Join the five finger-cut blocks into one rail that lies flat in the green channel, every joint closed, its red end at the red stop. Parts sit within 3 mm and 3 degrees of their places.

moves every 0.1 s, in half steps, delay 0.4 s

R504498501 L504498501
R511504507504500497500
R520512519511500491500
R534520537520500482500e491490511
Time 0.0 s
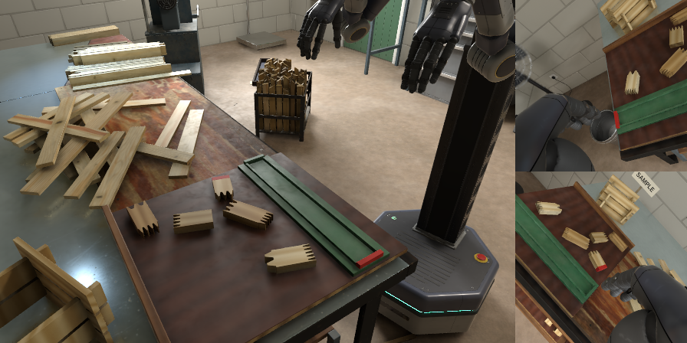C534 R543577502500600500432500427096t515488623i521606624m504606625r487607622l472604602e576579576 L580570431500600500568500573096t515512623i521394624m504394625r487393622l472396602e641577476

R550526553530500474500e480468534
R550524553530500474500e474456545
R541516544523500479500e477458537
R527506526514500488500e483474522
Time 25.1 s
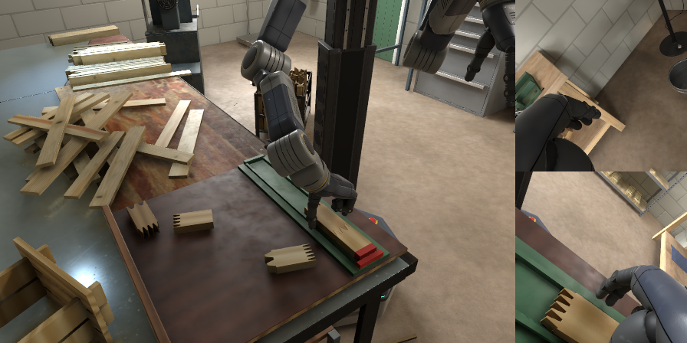C534 R536640408501600499584500555072t515502625i524590625m506590626r490541562l479539557e503573464 L606570414500600500480500598096t515512623i521394624m504394625r487393622l472396602e605577490

R500460502500502500500l501500501
R494454497500514500500r500499501
R489456489500530500500
R483468478500550500500
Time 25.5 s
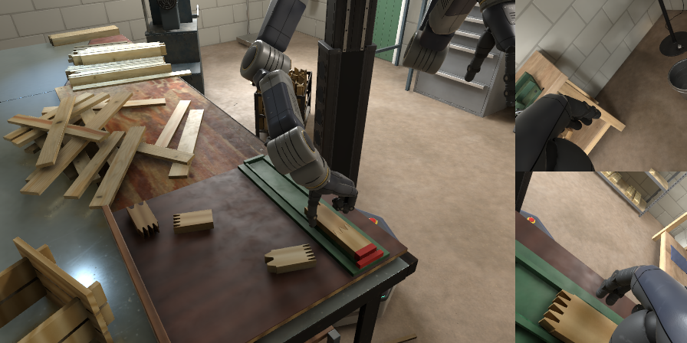C534 R536636408501600499584500554072t515503625i524590625m506590626r490541565l478539559e503573464 L606570414500600500480500598096t515512623i521394624m504394625r487393622l472396602e605577490

R474480468500568500500
R467492461500586500500e487520539
R462496453500600500500
R458498450500606500500
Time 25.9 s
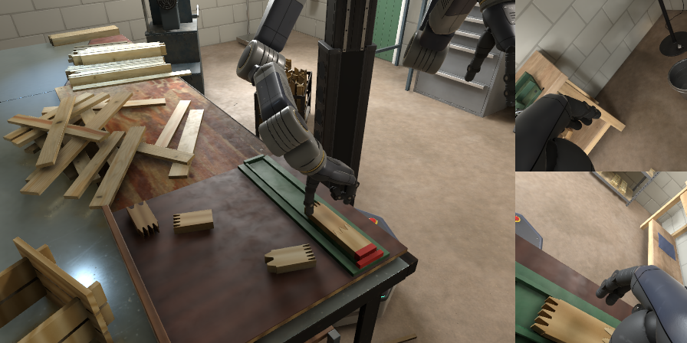C534 R533628404501600498594500535072t515503625i524590625m506590626r490540566l479539559e500575467 L606570414500600500480500598096t515512623i521394624m504394625r487393622l472396602e605577490

R458498450500608500500
R460502450500606500500
R462506451500602500500
R467512457500588502500
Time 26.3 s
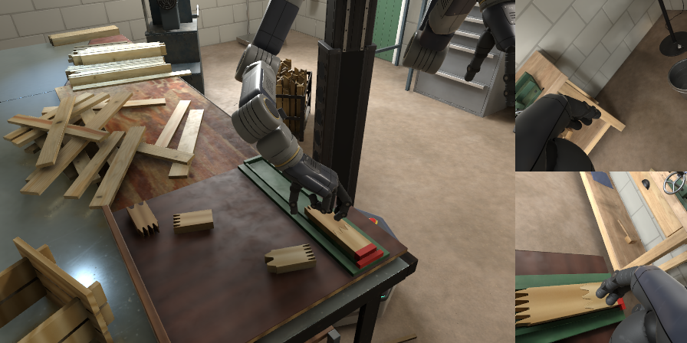C534 R524627394500600499594500465072t515503625i524590625m506590626r490540566l479539559e499580477 L606570414500600500480500598096t515512623i521394624m504394625r487393622l472396602e605577490

R476518469498568502500
R484520480498546502500
R493520489500528502500e504500499
R499516496500514502500
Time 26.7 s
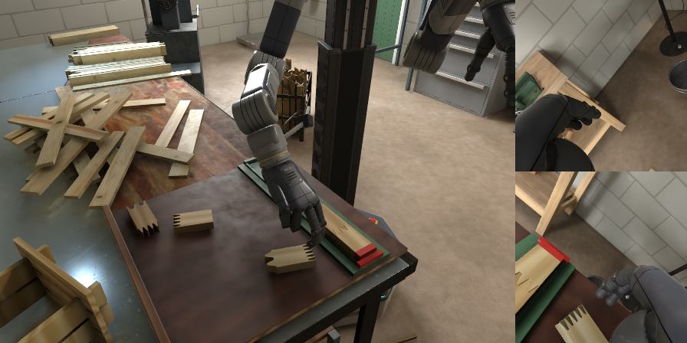C534 R516629384500600501545500411072t515503625i524590625m506590626r490540566l479539559e504585482 L606570414500600500480500598096t515512623i521394624m504394625r487393622l472396602e605577490

R500510500
hold
hold
hold
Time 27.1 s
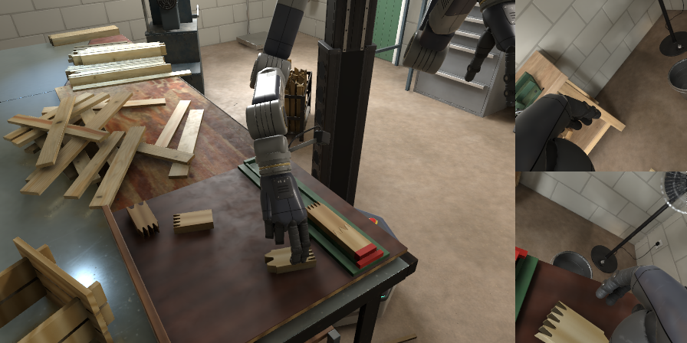C534 R513633380500600500522500402072t515503625i524590625m506590626r490540566l479539559e506586483 L606570414500600500480500598096t515512623i521394624m504394625r487393622l472396602e605577490

R501502504t500504500i500495500m500495500
R501510504
R499522504500500498500i500495500m500495500
R501530504t500503500i500495500m500495500
R501530504t500503500i500495500m500495500
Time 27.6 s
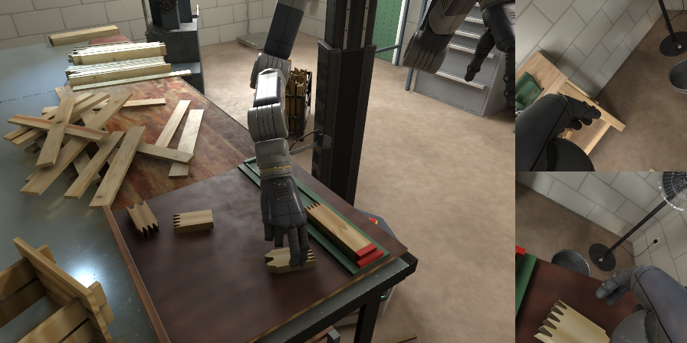C534 R513634380499600500522500402070t515504625i524589625m506589626r490540566l479539559e506586483 L606570414500600500480500598096t515512623i521394624m504394625r487393622l472396602e605577490

R501524504t500503500i500495500m500495500
R502514502t500503500i500495500m500494500
Rt500504500i500495500m500494500
Rt500504500i500495500m500494500
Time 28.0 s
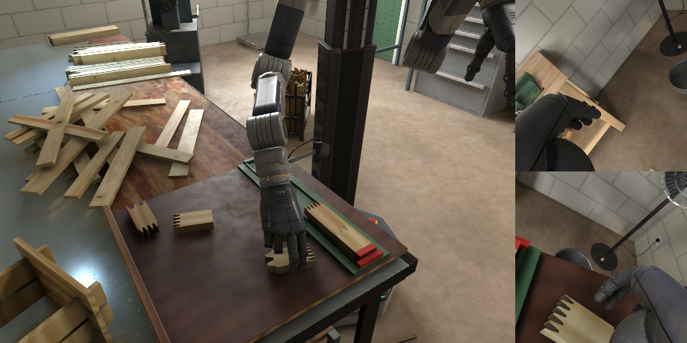C534 R513640381500600500522500402059t515508625i524582625m506582626r490540566l479539559e507586483 L606570414500600500480500598096t515512623i521394624m504394625r487393622l472396602e605577490

Rt500504500i500495500m500494500
Rt500504500i500495500m500494500
Rt500504500i500495500m500494500
Rt500500499i500495500m500500499
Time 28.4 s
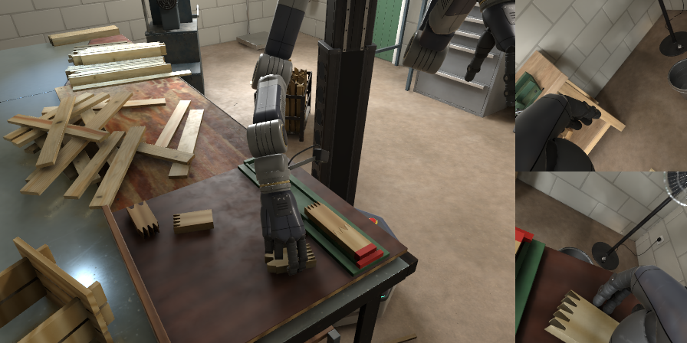C534 R513642381500600500522500402048t515512625i524576625m506575626r490540566l479539559e507586483 L606570414500600500480500598096t515512623i521394624m504394625r487393622l472396602e605577490

Rt500505500i500498500m500497499
Rt501514498i499496499m500494498r500500498l500500498
Rt502522497i499493498m500490497r500500497
R502492502t502523496i499491498m500490497r500500497l501500497
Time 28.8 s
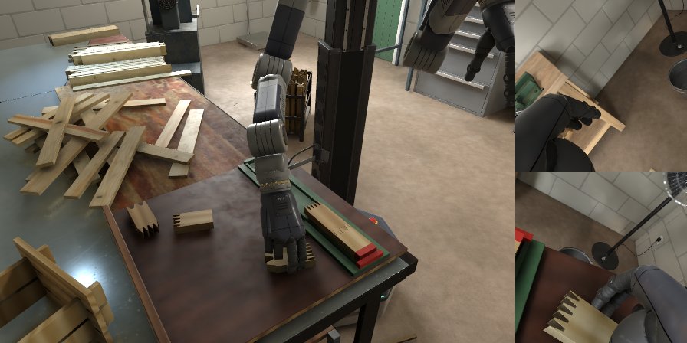C534 R513642381500600500522500402043t515513625i524571626m506571626r490540566l479539559e507586483 L606570414500600500480500598096t515512623i521394624m504394625r487393622l472396602e605577490

R502486502t501523496i499489497m500488496r500500497
R502472502t501522496r500500497l501501498
R501462506500504500500r500500497l500500498
R503452523500514500500r500500497l500500498
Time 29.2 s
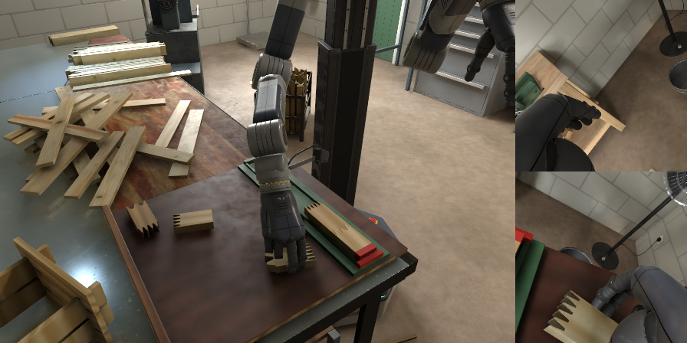C534 R513641381500600500522500402041t515515624i524571625m507571626r490540563l479539557e507586483 L606570414500600500480500598096t515512623i521394624m504394625r487393622l472396602e605577490

R508450545500528500500
R513456572500548500500r500501497l500501498
R516468597500566500500
R516484613502580500500
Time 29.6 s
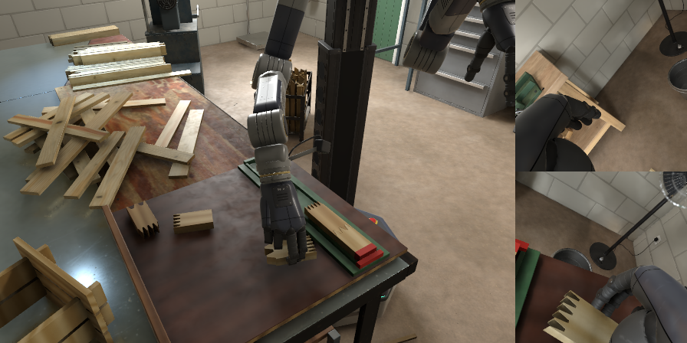C534 R513635383500600500517500401041t515515624i524571625m507570625r490540560l479540554e508587486 L606570414500600500480500598096t515512623i521394624m504394625r487393622l472396602e605577490

R517498621502586502500r499501499l500501499
R517510621502586502500
R515516615500580500500
R512520592500566500500r500501499l500501499
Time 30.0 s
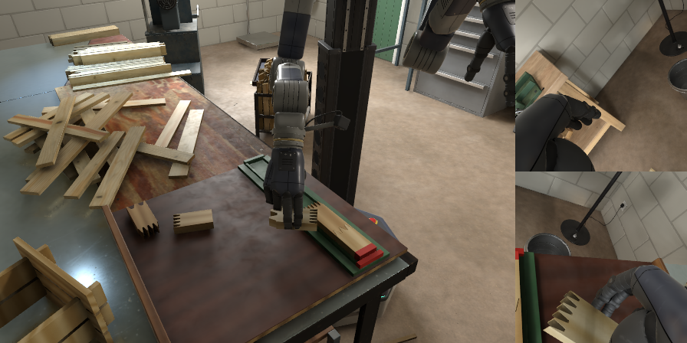C534 R516628402501600500472500404041t515515624i524571625m507570625r490541557l479540552e522594504 L606570414500600500480500598096t515512623i521394624m504394625r487393622l472396602e605577490

R511520570502548502500
R507516541502528502500
R504510519502512500500
R503506508
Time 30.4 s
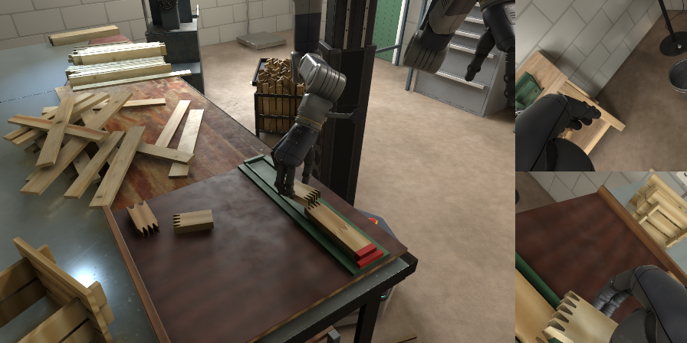C534 R519630425501600499424500436041t515515624i524571625m507570625r490542557l478542552e534593521 L606570414500600500480500598096t515512623i521394624m504394625r487393622l472396602e605577490

R501502504
hold
hold
R500500500
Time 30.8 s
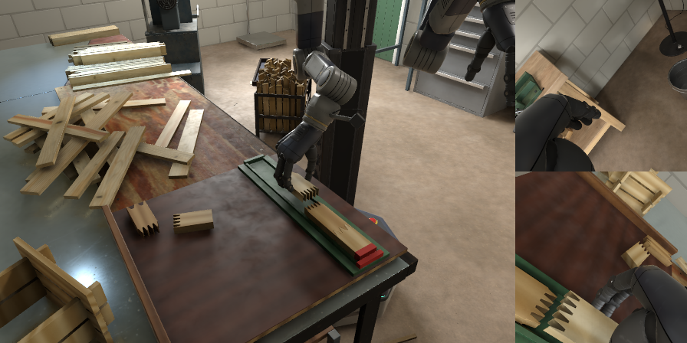C534 R520633430500600500416500446041t515515624i524571625m507570625r490542556l478542551e535592523 L606570414500600500480500598096t515512623i521394624m504394625r487393622l472396602e605577490

R500504498502500500500
R498508498502500502500
R498510498502500502500
R500514500
R502518502
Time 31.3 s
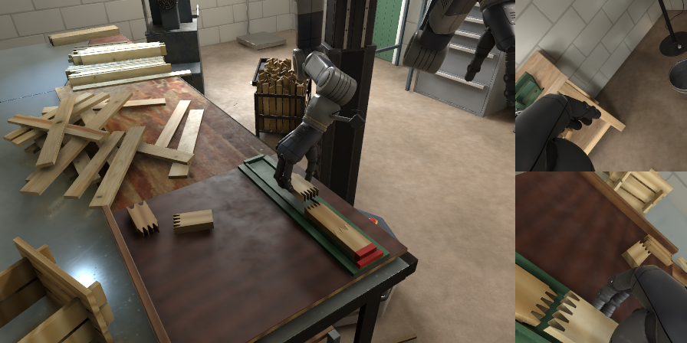C534 R520634430500600501416500446041t515515624i524571625m507570625r490542556l478542551e535592523 L606570414500600500480500598096t515512623i521394624m504394625r487393622l472396602e605577490

R502516502
R502514502
R502508498
R504504497
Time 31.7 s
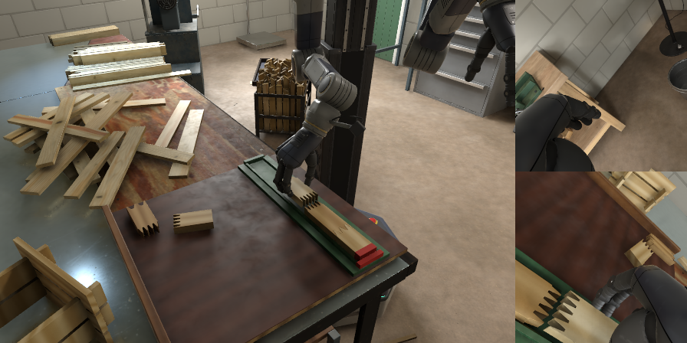C534 R520637430499600502416500446041t515515624i524571625m507570625r490542556l478542551e535593522 L606570414500600500480500598096t515512623i521394624m504394625r487393622l472396602e605577490

R507502491t503523496i499490498m499488497r500501500
R509500489
R509498489
R509498489
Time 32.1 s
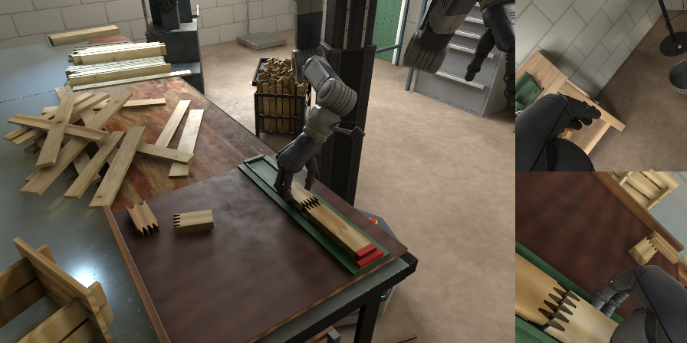C534 R520639429499600502416500446041t515515624i524571625m507570625r490542556l478542551e534593522 L606570414500600500480500598096t515512623i521394624m504394625r487393622l472396602e605577490

R507498493
R505498495
hold
hold
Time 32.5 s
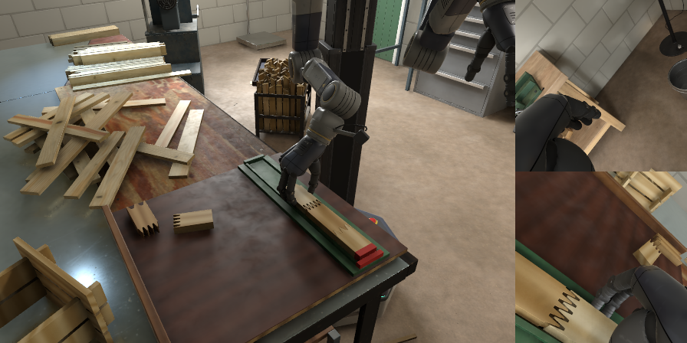C534 R522640426499600502416500446041t516515625i524571625m506570626r490543556l478542551e532593518 L606570414500600500480500598096t515512623i521394624m504394625r487393622l472396602e605577490

hold
Rt502517497i499493498m499491497
Rt501506499i500498499m500497499
Rt500499500i500501500m500501500
Rt500498500i500502500m500502500
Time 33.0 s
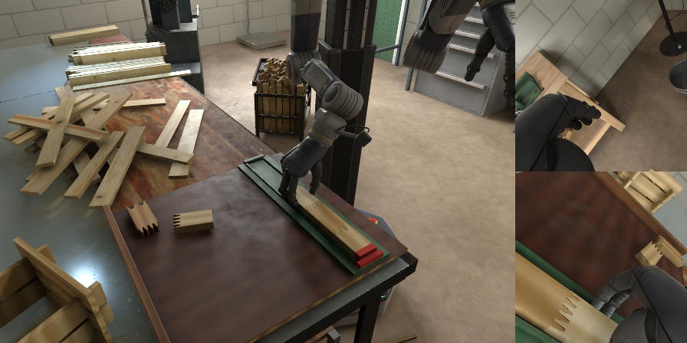C534 R522640425499600502416500446042t515514624i524571625m506571626r490543556l478542551e531594517 L606570414500600500480500598096t515512623i521394624m504394625r487393622l472396602e605577490

Rt500497500i500503500m500503500
Rt500496500i500504500m500504500
Rt500494500i500509500m500511499r500499502l501498502
Rt500499500m500509499r500498506l500499503
Rt500502500r500499504l500499504
Rr500499503l500499503
Ri499501500r500500502l501497504
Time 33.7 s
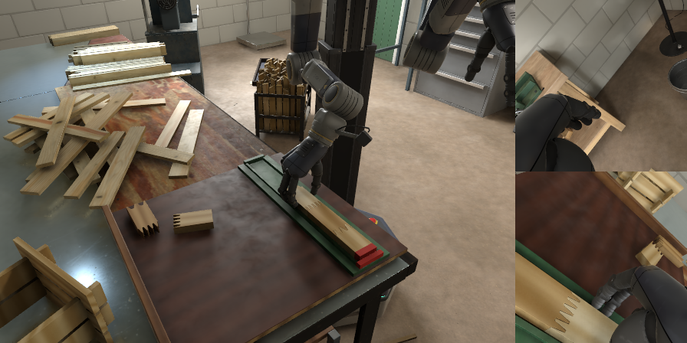C534 R523640425499600502416500446053t515509624i524577625m506577626r490543557l478542551e531594517 L606570414500600500480500598096t515512623i521394624m504394625r487393622l472396602e605577490

R500494502t500501500l501498503
R500486502r500500502l501500504
R500472502r500500502l500500502
R498462502r500500502l500500501
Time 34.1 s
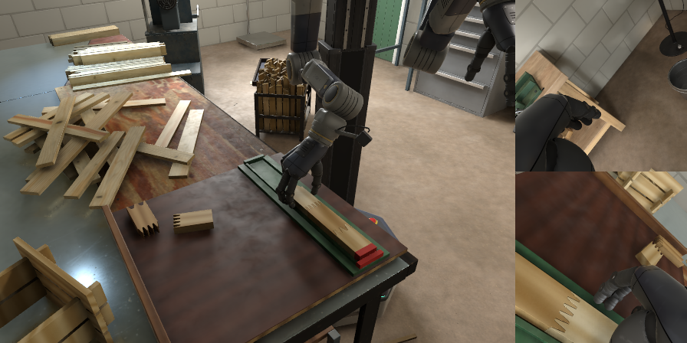C534 R522640425499600502416500446057t515510624i524582625m506583625r490541561l478540555e531594517 L606570414500600500480500598096t515512623i521394624m504394625r487393622l472396602e605577490

R482456500r500500502
R462458497
R436468494r500499501
R413480489
